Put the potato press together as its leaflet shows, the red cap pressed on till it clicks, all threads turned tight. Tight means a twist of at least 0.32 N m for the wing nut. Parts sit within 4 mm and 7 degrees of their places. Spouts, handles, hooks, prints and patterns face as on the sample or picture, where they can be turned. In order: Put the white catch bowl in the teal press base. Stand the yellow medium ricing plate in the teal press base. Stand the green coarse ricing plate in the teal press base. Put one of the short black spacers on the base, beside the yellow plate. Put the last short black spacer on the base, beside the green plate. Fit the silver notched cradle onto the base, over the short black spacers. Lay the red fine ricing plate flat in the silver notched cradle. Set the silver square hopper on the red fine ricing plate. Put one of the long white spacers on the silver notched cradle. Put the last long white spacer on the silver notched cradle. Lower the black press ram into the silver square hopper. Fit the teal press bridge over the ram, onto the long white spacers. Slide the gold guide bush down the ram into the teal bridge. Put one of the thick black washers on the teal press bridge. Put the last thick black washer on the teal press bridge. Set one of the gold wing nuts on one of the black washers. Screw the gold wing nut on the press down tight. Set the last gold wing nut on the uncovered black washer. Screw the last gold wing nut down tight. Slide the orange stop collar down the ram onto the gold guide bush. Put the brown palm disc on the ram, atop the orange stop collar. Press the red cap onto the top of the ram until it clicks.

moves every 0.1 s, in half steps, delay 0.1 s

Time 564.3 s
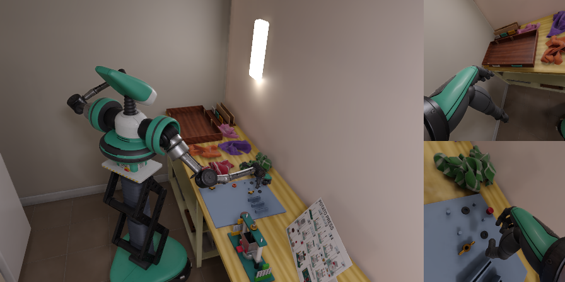C532 R594797602499600500565501576021t517522606i517572607m506544575r491540566l479539560e507735543 L387701710500600500451500413096t515512623i521394624m504394625r487393622l472396602e304692661

R500528500
hold
hold
hold
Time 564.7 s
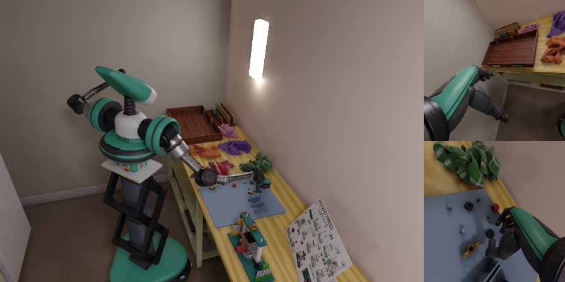C532 R594802602499600500565500576021t517522606i517572607m506544575r491540566l479539560e507736545 L386701710500600500451500413096t515512623i521394624m504394625r487393622l472396602e304692661

hold
R498502500
R500506500
R500510498
R500512498
R500512500
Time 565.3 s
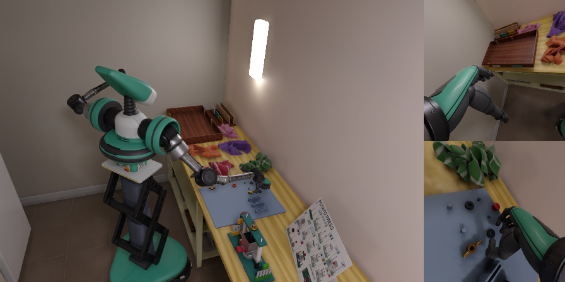C532 R594804602499600500566501576021t517522606i517572607m506544575r491540566l479539560e507737546 L386701710500600500451500413096t515512623i521394624m504394625r487393622l472396602e304692661

R500510500
R500510498
R500512498
R500512500
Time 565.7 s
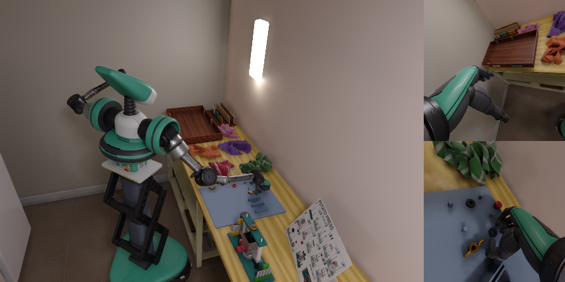C532 R594806602499600500566500576021t517522606i517572607m506544575r491540566l479539560e507737547 L387701710500600500451500413096t515512623i521394624m504394625r487393622l472396602e304692661

R500512500
R500508500
R500498500
hold
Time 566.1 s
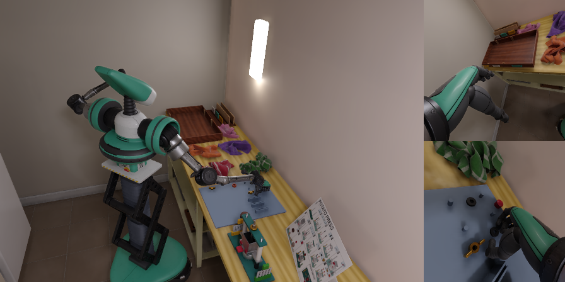C532 R594807602500600500566500576021t517521606i517572607m506544575r491540566l479539560e507737548 L386701710500600500451500413096t515512623i521394624m504394625r487393622l472396602e304692661

hold
R500500500
hold
hold
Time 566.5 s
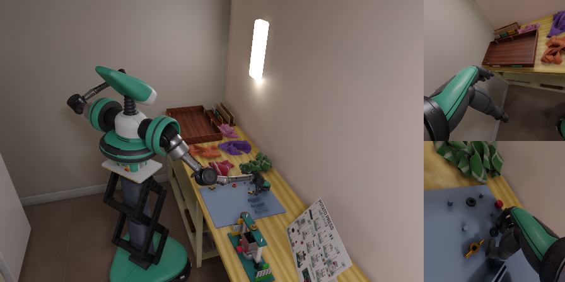C532 R594807602499600500565500576021t517521606i517572607m506544575r491540566l479539560e507737548 L386701710500600500451500413096t515512623i521394624m504394625r487393622l472396602e304692661

Rt500504500i500497501
Rt500505500i500495500
hold
Ri501495500
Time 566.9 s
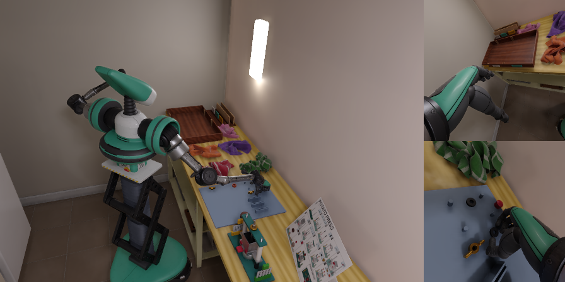C532 R594807602499600500566500576016t517525606i517569608m506544575r491540566l479539560e507737548 L386701710500600500451500413096t515512623i521394624m504394625r487393622l472396602e304692661

Rt501502500i501495500
Ri501495500
Rt500503500i500495500
Rt500503500i500495500
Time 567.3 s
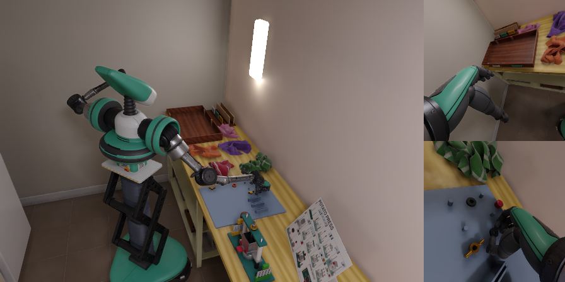C532 R594807602499600500566500576011t518528606i518563608m506544575r491540566l479539560e507737548 L386701710500600500451500413096t515512623i521394624m504394625r487393622l472396602e304692661

Rt500500499i500499500m500500499
R500502500t500502498i500498498m500500498r500501499l500500498
Ri501497498m500500497r500500497l501500497
R500502500t500504499i500496498m500500497
Ri501496499m500500497r500500497l501501497
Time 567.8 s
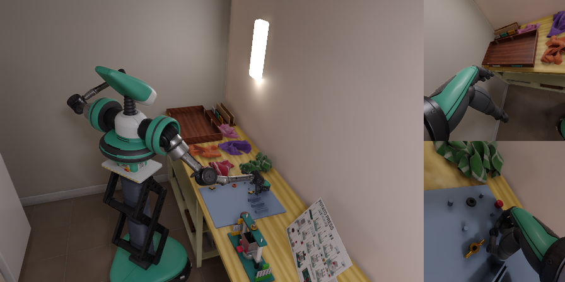C532 R594807602499600500566500576009t518529606i518562607m506544573r491540564l479539558e507737548 L386701710500600500451500413096t515512623i521394624m504394625r487393622l472396602e304692661

Rm500500497r500500497
Rm500500497l500500498
Rt500502499m500500497r499500497l500500498
hold
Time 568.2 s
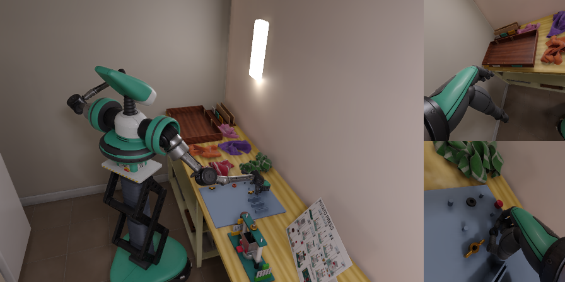C532 R594807602500600500566500576009t518530606i518563608m506544568r491540560l479540555e507737548 L386701710500600500451500413096t515512623i521394624m504394625r487393622l472396602e304692661

Rm500500497r500501498l500501498
hold
R500498500
R500494500m500501499r499502499l500501500
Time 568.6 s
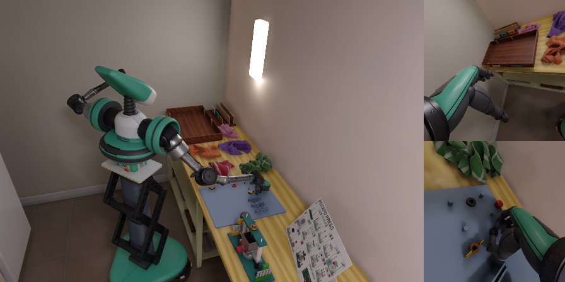C532 R594807602499600500566500576009t518530606i518563608m506544565r490541558l479540552e507737548 L386701710500600500451500413096t515512623i521394624m504394625r487393622l472396602e304692661

R500488500
R500482500
R500478498
R500470498
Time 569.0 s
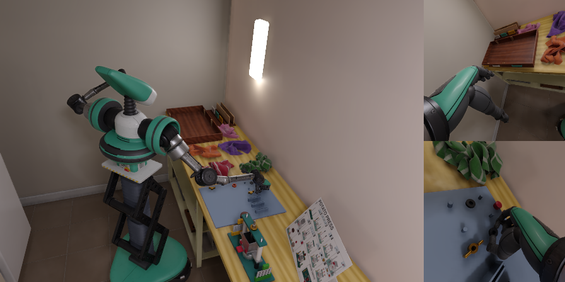C532 R594805602499600500566500576009t518530607i518563608m506545564r490542557l478541552e507737546 L387701710500600500451500413096t515512623i521394624m504394625r487393622l472396602e304692661

R497462492
R489454473
R482452448
R474450425
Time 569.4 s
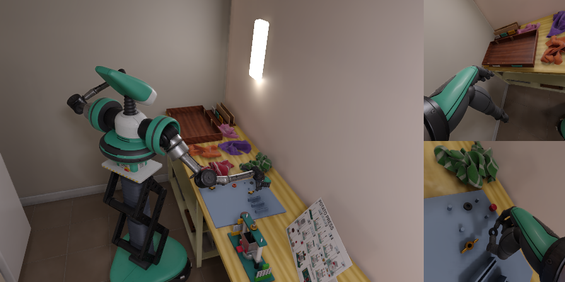C532 R592796598500600500566500576009t518530607i518563608m506545564r490542557l478541552e505735536 L387701710500600500451500413096t515512623i521394624m504394625r487393622l472396602e304692661

R470450412
R468450408
R468450408
R468452410
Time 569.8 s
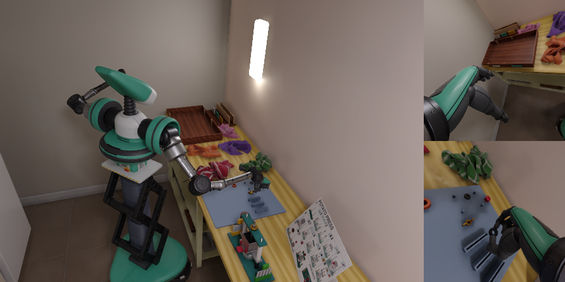C532 R587787583500600500565500576009t518530607i518563608m506545564r490542557l478541552e498733523 L386701709500600500451500413096t515512623i521394624m504394625r487393622l472396602e304692661

R468452410
R470452408
R471450406500498502500
R469450406
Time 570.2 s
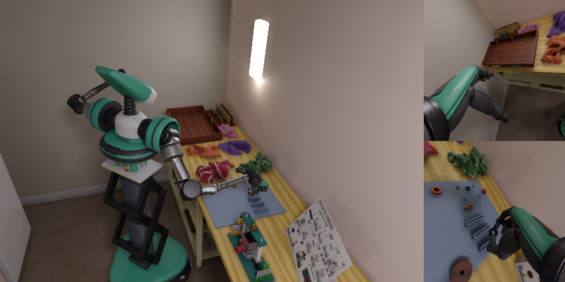C532 R579775561500600501565500576009t518530607i518563608m506545564r490542557l478541552e486730510 L386701710500600500451500413096t515512623i521394624m504394625r487393622l472396602e304692661

R468452408
R468452408
R468452408
R468452408
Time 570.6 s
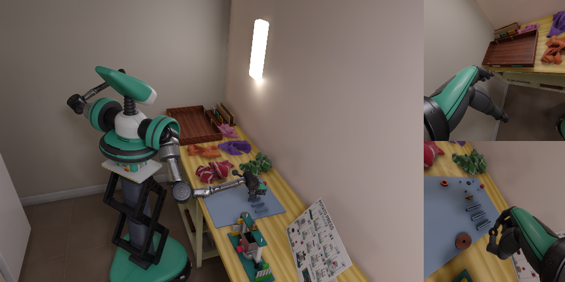C532 R573766544499600501564500576009t518530607i518563608m506545564r490542557l478541552e479729505 L386701710500600500451500413096t515512623i521394624m504394625r487393622l472396602e304692661

R468452408
R469452406
R470452408
R470456408e487496494
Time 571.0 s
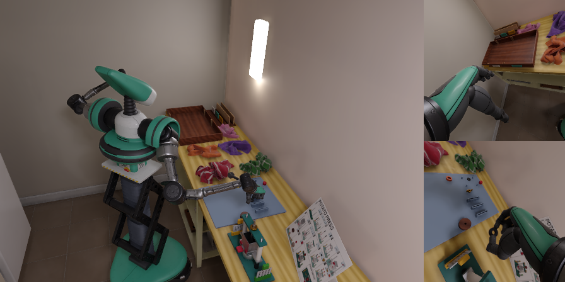C532 R565754522499600501564500577009t518530607i518563608m506545564r490542557l478541552e471725500 L386701710500600500451500413096t515512623i521394624m504394625r487393622l472396602e304692661

R470464412e490500497
R473484422500498500500e489496495
R479504439
R488524464
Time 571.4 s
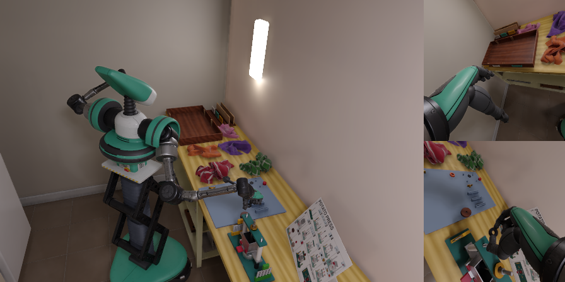C532 R560748507500600502564499577009t518530607i518563608m506545564r490542557l478541552e469724499 L386701710500600500451500413096t515512623i521394624m504394625r487393622l472396602e304692661

R496532485
R500520498
hold
R500500500
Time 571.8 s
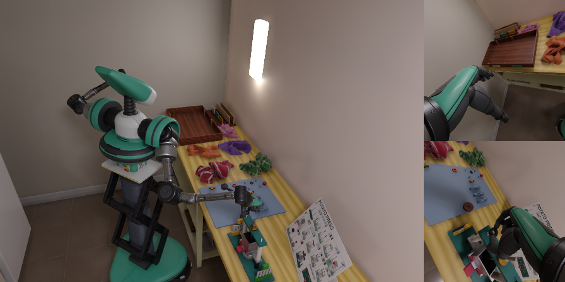C532 R559753502500600502563499577009t518530607i518563608m506545564r490542557l478541552e468725499 L387701710500600500451500413096t515512623i521394624m504394625r487393622l472396602e304692661

hold
Rt499502499i501495498
hold
hold
R500502502
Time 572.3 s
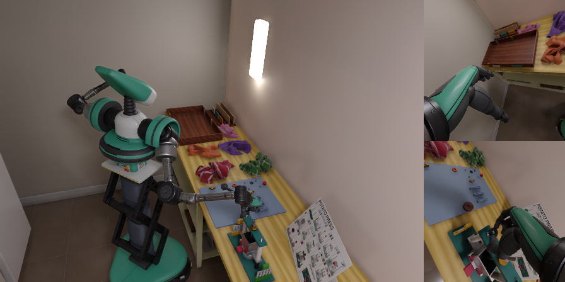C532 R558753502500600501564499577009t518530607i519563608m506545564r490542557l478541552e468725499 L386701710500600500451500413096t515512623i521394624m504394625r487393622l472396602e304692661

R502506502
R502508500
R502510500
R502512502
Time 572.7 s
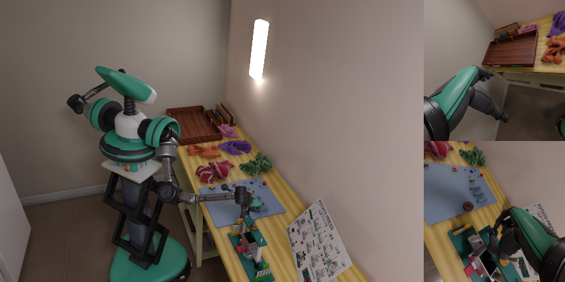C532 R559754502500600501564499577009t518530607i519563608m506545564r490542557l478541552e468726500 L386701710500600500451500413096t515512623i521394624m504394625r487393622l472396602e304692661

R502512502500500502500
R500510500
R500510500
R500512500
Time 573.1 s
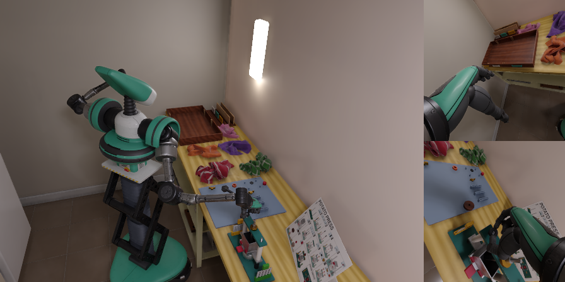C532 R559757502499600501564500577009t518530607i519563608m506545564r490542557l478541552e468726500 L387701710500600500451500413096t515512623i521394624m504394625r487393622l472396602e304692661

R500512500
R500510500
R500510500
R500510500
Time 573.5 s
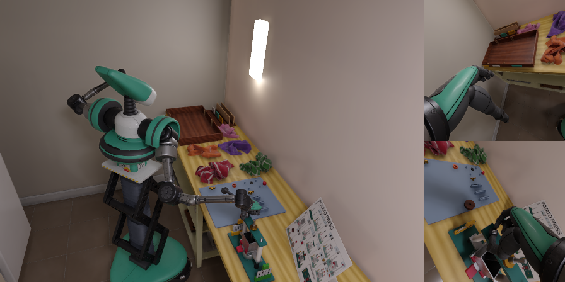C532 R559759502499600501564500577009t518530607i519563608m506545564r490542557l478541552e468727500 L386701710500600500451500413096t515512623i521394624m504394625r487393622l472396602e304692661

R500508500
R500500500
hold
hold
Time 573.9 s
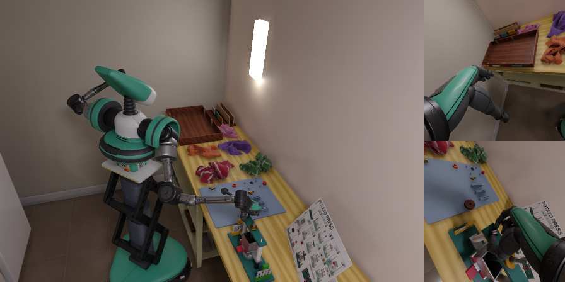C532 R559760502499600501564500577009t517530607i519563608m506545564r490542557l478541552e468727501 L386701710500600500451500413096t515512623i521394624m504394625r487393622l472396602e304692661

hold
hold
hold
Ri500496498
Rt500501499i500498499
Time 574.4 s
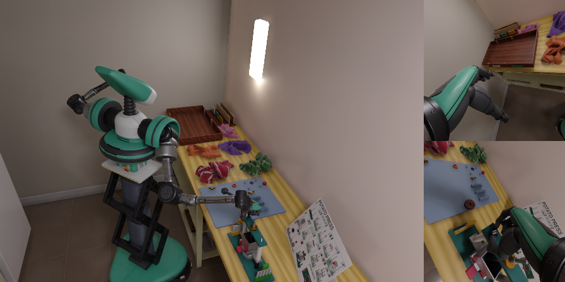C532 R559760502499600501564500577009t517530607i519563608m506545564r490542557l478541552e468727501 L386701710500600500451500413096t515512623i521394624m504394625r487393622l472396602e304692661

Rt500499500i500501500
hold
Rt500498500i500502500
Rt500497500i500503500
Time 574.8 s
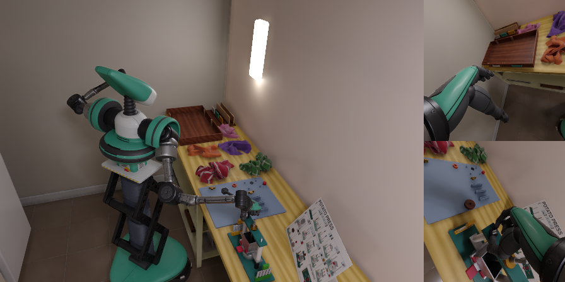C532 R559760502499600501564500577011t517529607i518564608m506545564r490542557l478541552e468727501 L386701710500600500451500413096t515512623i521394624m504394625r487393622l472396602e304692661

Rt499495500i499506500m500500502r500499502l500499501
Rt500494500i499507500m500499505r500498503l500499504
Rt500496500m500500506r501497504
Ri499503500m500500506r501498503
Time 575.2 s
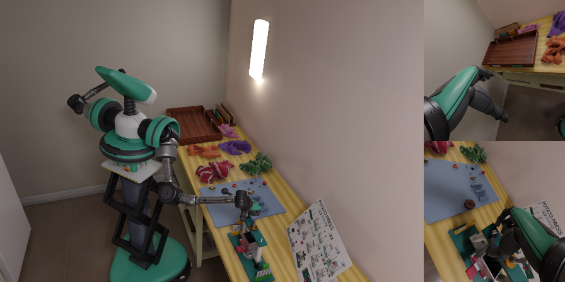C532 R559760502499600501564500577019t517523607i518570608m506544568r490541560l478540555e468727501 L386701710500600500451500413096t515512623i521394624m504394625r487393622l472396602e304692661

Rm500500505r500500502l500500502
Rr500500502
Rr500500502l500500502
Rr500500502
Rr500501503l501499502
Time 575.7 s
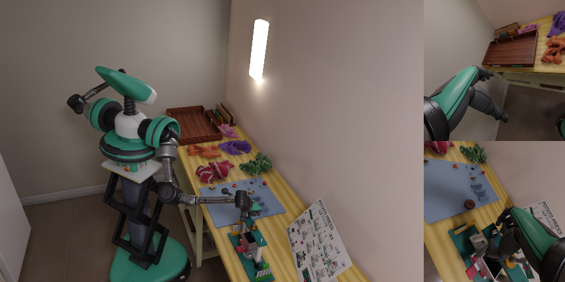C532 R559760502499600501564500577021t517522607i517572608m506544574r490539564l478540558e468727501 L386701710500600500451500413096t515512623i521394624m504394625r487393622l472396602e304692661

R500498500
R500478500
R502452502500502500500
R505452527500508500500
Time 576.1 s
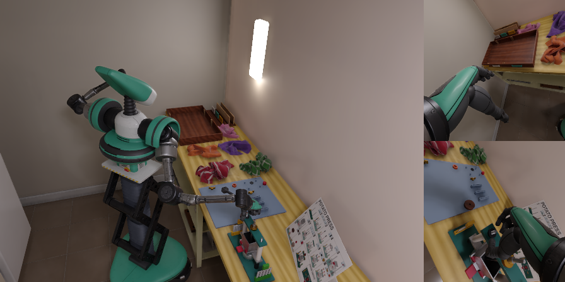C532 R559755502499600501564500577021t517522607i517572608m506544574r490540566l479539560e468726500 L387701710500600500451500413096t515512623i521394624m504394625r487393622l472396602e304692661

R509470557500516500500
R515500580500524500500
R517524593500530500500
R519538599500532500500
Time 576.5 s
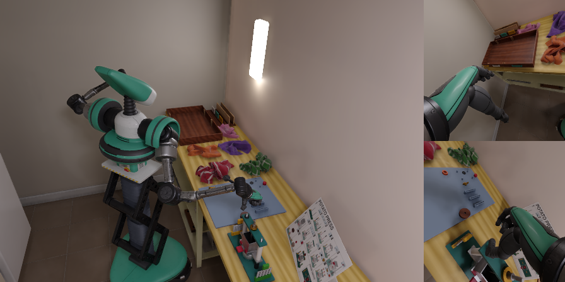C532 R562754517498600501576501565021t517522607i517572608m506544574r490540566l479539560e466729502 L386701710500600500451500413096t515512623i521394624m504394625r487393622l472396602e304692661

R519540601502530498500
R519540599502530498500
R519540599500532500500
R519540599500532500500
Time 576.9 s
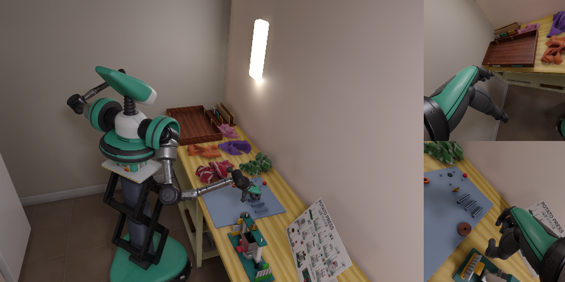C532 R566763539498600501589501546021t517522607i517572608m506544574r490540566l479539560e467736508 L386701710500600500451500413096t515512623i521394624m504394625r487393622l472396602e304692661

R519540601500530498500
R519540599500530498500
R519540599500532500500
R519540599500532500500
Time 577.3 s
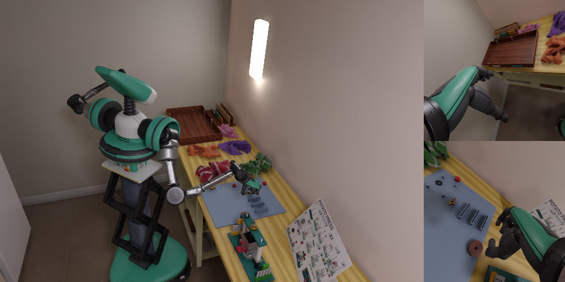C532 R570770557499600501596501528021t517522607i517572608m506544574r490540566l479539560e471741514 L386701710500600500451500413096t515512623i521394624m504394625r487393622l472396602e304692661

R519540599500530500500
R519540597500530500500
R519540597500532498500
R517540599500532498500
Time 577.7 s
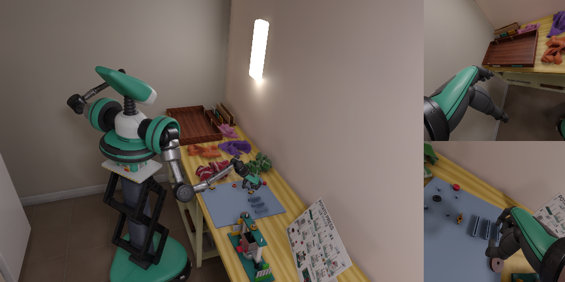C532 R574780581499600501600501502021t517522607i517572608m506544574r490540566l479539560e481748532 L387701710500600500451500413096t515512623i521394624m504394625r487393622l472396602e304692661

R517542599500530500500e537514585
R519542599500530500500
R519540597500532498500
R517540597500530498500
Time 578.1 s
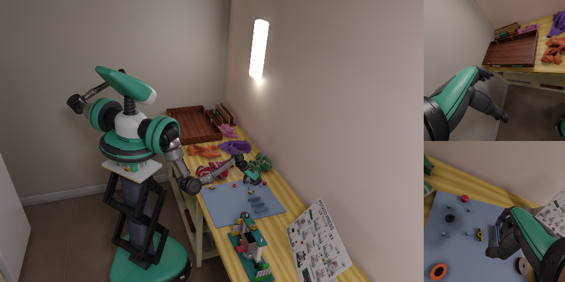C532 R579789602499600500598501478021t517522607i517572608m506544574r490540566l479539560e489751552 L387701710500600500451500413096t515512623i521394624m504394625r487393622l472396602e304692661

R517540595500528500500
R514540584500526500500
R514538570500522498500
R509538547500514498500
